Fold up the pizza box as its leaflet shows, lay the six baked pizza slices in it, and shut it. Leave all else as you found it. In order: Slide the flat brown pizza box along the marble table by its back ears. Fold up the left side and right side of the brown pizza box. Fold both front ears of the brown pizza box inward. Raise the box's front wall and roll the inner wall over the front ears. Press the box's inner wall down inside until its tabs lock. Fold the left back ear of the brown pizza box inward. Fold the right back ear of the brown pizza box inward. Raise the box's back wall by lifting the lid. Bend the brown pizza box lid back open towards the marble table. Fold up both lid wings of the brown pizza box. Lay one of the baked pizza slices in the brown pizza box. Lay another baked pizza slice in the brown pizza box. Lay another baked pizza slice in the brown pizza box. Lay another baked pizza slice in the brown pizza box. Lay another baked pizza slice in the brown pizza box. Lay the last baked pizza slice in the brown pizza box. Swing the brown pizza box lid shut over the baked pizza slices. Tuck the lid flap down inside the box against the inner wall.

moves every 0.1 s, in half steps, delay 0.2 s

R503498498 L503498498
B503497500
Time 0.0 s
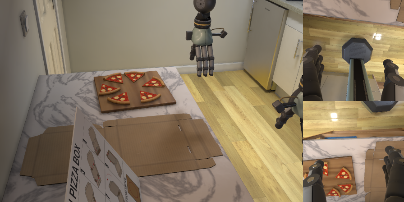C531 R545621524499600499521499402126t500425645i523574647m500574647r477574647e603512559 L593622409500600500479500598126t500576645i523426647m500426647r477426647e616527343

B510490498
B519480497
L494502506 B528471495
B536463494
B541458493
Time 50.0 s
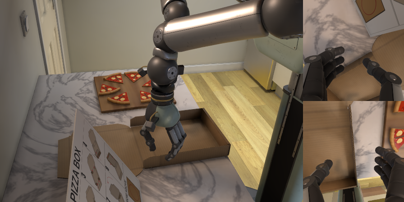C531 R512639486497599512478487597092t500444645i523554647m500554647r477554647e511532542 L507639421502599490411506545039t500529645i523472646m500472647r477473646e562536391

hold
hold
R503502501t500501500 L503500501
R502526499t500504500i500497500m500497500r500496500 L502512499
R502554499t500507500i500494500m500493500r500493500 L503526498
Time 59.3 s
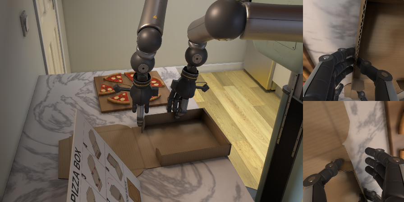C531 R492656484496599517496483598049t500466645i523533647m500533646r477533646e510542531 L524657494475597494524500403000t500512644i523495646m500495646r477495646e545553435

R532500541501488497500e493498541
R514498536e495500532
R504498521e497504517
R502498503t500501499e499500503
R499498481500502500500t500502499 Li500504498
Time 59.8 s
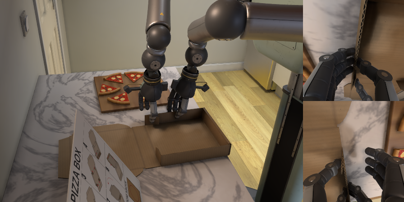C531 R499656491496599516476483596051t500464646i523533647m500533646r477533646e509541539 L524657495475597494524500403000t500511644i523496645m500496646r477495646e545553435

R493496464501504502500
R477488458499510503500
R464478461499514503500
R471458478499512503500
R486446493499508503500
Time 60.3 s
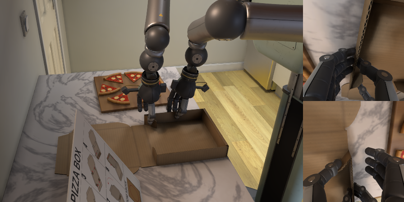C531 R497655486496598517480483596050t500465645i523533647m500533646r477533646e509542534 L524657494475597494524500403000t500512644i523497645m500496646r477494646e545553435

R496462501
R501486502
hold
hold
hold
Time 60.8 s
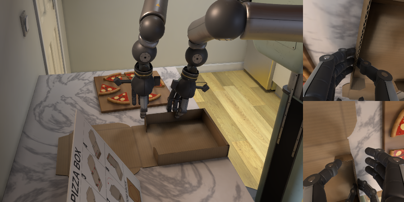C531 R492646484496599517486483598050t500465645i523533647m500533646r477533646e510537533 L524657495475597494524500403000t500512644i523496645m500496646r477495646e545553435

R500500507492524503500t500501500i500498500m500498500r500499500
R499500513482550505500t500505500i500495500m500495500r500495500 L501498502
R497502517473566503500t500502500i500499500m500499500r500499500 L499498503500502500500
R495504518469576501500t500505500i500498500m500498500r500498500 L501498504
R493504514469582497500t500501500i500498500r500499500
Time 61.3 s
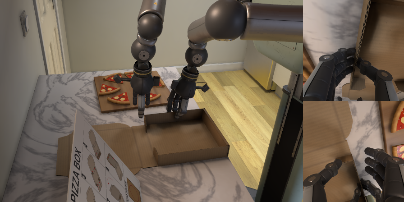C531 R492647484497599511505489599047t500466645i523531647m500531646r477532646e509539540 L524657494475597494524500403000t500511644i523496645m500496646r477495646e545553435

R492502510468584492500t500503500e502534590 L501498502500502500500
R492500506471582488500t500509498i500495499m500495499r500495499 L500498500
R489496502470580484500t500501500i500499500m500499500r500499500 L500496500500502500500
R485496503471582478500r500499500 L501496502
R482494502471580474500 L499498503500502500500
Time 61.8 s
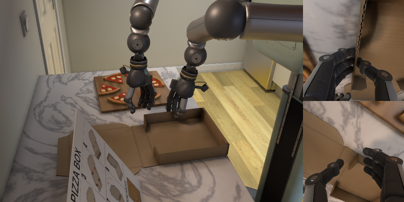C531 R489648488500599484572511568039t500471645i523528646m500529646r477529646e508547565 L524657495475597494522500402000t500511644i523496646m500496646r477495646e545553435

R478492500472578468500
R477490501472576466500 L501498502500502500500
R474486501473574463500e521528546
R471484503474572457500 L501498502500502500500
R467484505473568453500
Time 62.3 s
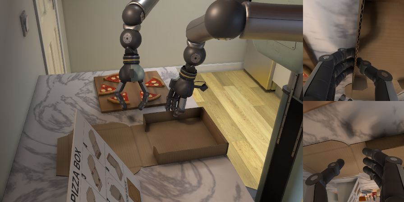C531 R483646488503590457600496498039t500471645i523527647m500528646r477528646e513559583 L523657496475597495520500402000t500511644i523495646m500496646r477496646e545553435

R462486508473568448500 L500498500500502500500
R459484511473564446500
R457488512475560445500 L501498502500502500500
R456512520478550450500
R456540527484540458500
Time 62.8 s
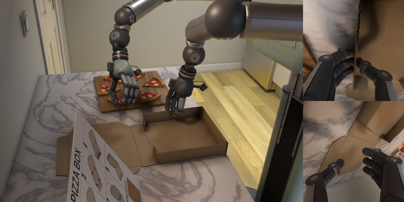C531 R472642490506574433567448447040t500471645i523527647m500528646r477528646e518567592 L522657497475597495519500402000t500511644i523495646m500496646r477496645e545552435

R466552525492524477500 L502498499499502503500
R479550519 L503494501499502506500
R492530510 L511480502498502518500
L520466501495500535500
L526460502492500542500e505470562
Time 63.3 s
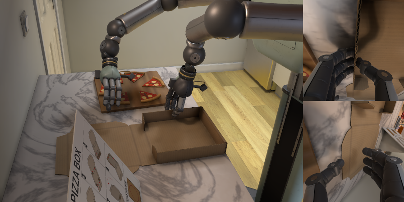C531 R461651496505564423530426440040t500471645i523527647m500528646r477528646e519576591 L522657497474596495518500402000t500512644i523495646m500496646r477496645e545552436

R504496495 L524466503492500539500e507476568
R506498472 L514480503496500522500e506488544
R511498445
R517496431502496506500 L498500494499500498500
R522490435503490515500e486494476 L497504495499500496500
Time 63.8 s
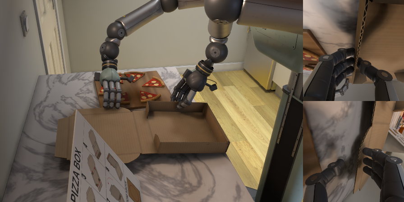C531 R462652494505564423530426440040t500471645i523528647m500528646r477528646e519577590 L527649498447584491517500401000t500512644i523495645m500496646r477496645e546546448

R526482463504480528500 L496508498502500489500
R529476493507470536500 L496512501503500483500
R534468508509466539500 L490518499504500478500t500487494i500507498r500504499
R542460508509464542500 L488526496506500472500
R550456510511462541500 L488528493506500472500
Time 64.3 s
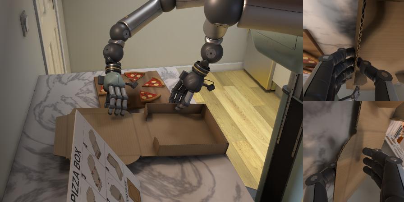C531 R467650482504567426551435444040t500470645i523528647m500528646r477528646e516575587 L525651497454588492517500402000t500512644i523495646m500496646r477497645e546548444

R561450512512458543500 L491528494505500475500
R569454514512456543500 L496520498502500484500
R574462518512456543500
R578474520512454543500t500502500
R579486522511454541500e519476528 L504502499
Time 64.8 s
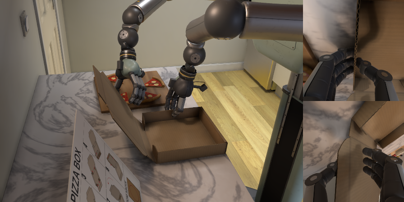C531 R481639486501575434589469466041t500469645i523528647m500528646r477528646e520565596 L522658497474597495518500402000t500511644i523495646m500496646r477496646e545553436

R568494519508460538500
R552498513505468533500
R531500506502480518500t500503499 Li500508496r500505497
R511500502
R503500501500500500500
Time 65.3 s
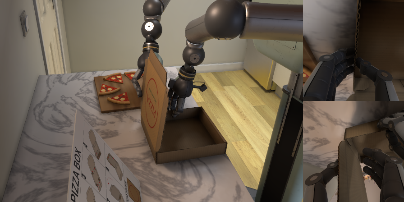C531 R499635491495580440600507502041t500469645i523528647m500528646r477528646e525560604 L522658497475597495518500402000t500511644i523495646m500496646r477496646e545553436

Rt500503499
R503498498500500500500
R501494497t500503499
R489472491499506488500t500503500
R472446483501512476500t500503500
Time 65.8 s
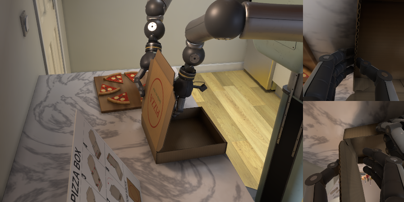C531 R500636492495580440599509505041t500470645i523528647m500528646r477528646e526560605 L522658497475597495518500402000t500511644i523495646m500496646r477496645e545553436

R458428477500516471500
R449420471496518469500
R440424468489516462500
R428432464486512457500t500501500
R420452460492502474500e458480422
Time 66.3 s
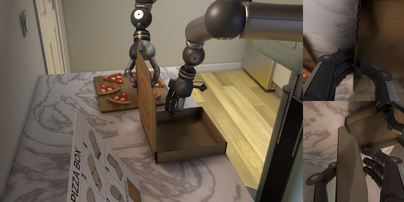C531 R491622487505579438599489494039t500472645i523528647m500528646r477528646e521555598 L522658497475597495518500402000t500511644i523495646m500496646r477496645e545553436

R418468454502490496500t500499500e455460400
R419482451512482521500 Lr500504499
R426496454519478543500
R434508462526476564500t500499500
R443516468532474577500
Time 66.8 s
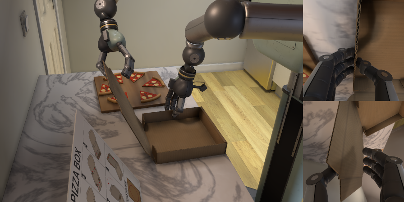C531 R470610475518576437597474497039t500472645i523528647m500528646r477528646e511547576 L522658497475597495518500402000t500511644i523495646m500496646r477496645e545553436

R453514476531478571500
R463510481525482555500
R480506492516490530500
hold
R500500500501500504500i500494499
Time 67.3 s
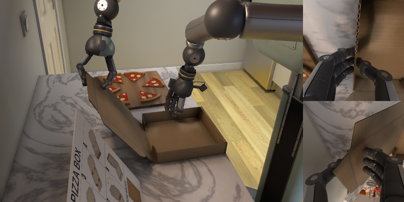C531 R454613468481589458594529518040t500470645i523531647m500528646r477528646e509537560 L522658497475597495518500402000t500511644i523495646m500496646r477496646e545553436

Rt500503499i500497499m500499500
Rt500507499i500495499m500497500r500498500
R502498499499500506500t500511497i500493498m500495499r500496499
R497502495496500519500r500495499
R491504494493498536500i500492499
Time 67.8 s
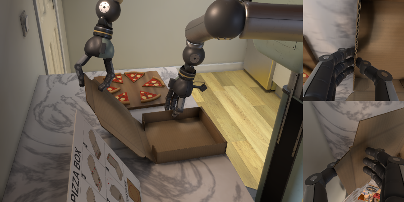C531 R453614467477589460592533520039t500470645i523534647m500527646r477527646e509537559 L522658497475597495518500402000t500511644i523495646m500496646r477496646e545553437

R497506495491498547500t500503499i500492499r500499500
R506506498487498549500t500500501m500501501r500502501e505518547
R517514501487498549500t500499501i500492500m500502501
R522516500489498548500t500499500i500494500
R527522501491498540500m500502500r500502500
